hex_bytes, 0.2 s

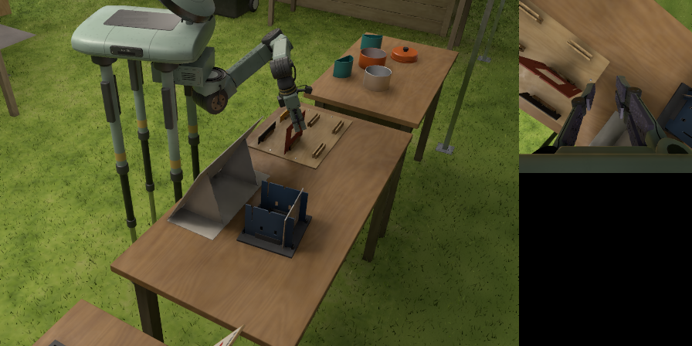R 182 979 1618, 33 94 3, 13 -1 -99, 34. Base. Camera 1183, 2 60 80, 100 -3 0

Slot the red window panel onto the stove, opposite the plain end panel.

8735CB8378FE7BE509B76800800800
